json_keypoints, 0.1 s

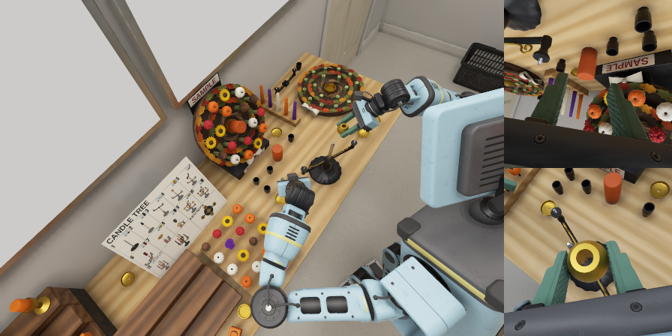R 564 -9 280, 28 60 -75, 90 -43 -1, 41. L 532 253 203, 58 -27 -77, 42 91 0, 45. Base. Camera 204 515 1113, 44 -16 -88, -52 -84 -11
{"right": {"points": [530.0, -80.9, 369.4, 536.1, 4.7, 280.2, 591.1, -21.7, 279.5]}, "left": {"points": [462.8, 285.0, 295.7, 546.0, 282.2, 203.4, 518.6, 223.5, 203.3]}, "base": [0.0, 0.0, 0.000]}

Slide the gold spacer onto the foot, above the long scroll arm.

{"right": {"points": [522.7, -52.2, 361.8, 534.6, 31.5, 273.0, 580.6, 9.0, 272.7]}, "left": {"points": [462.8, 285.2, 295.7, 546.0, 282.3, 203.5, 518.6, 223.6, 203.3]}}
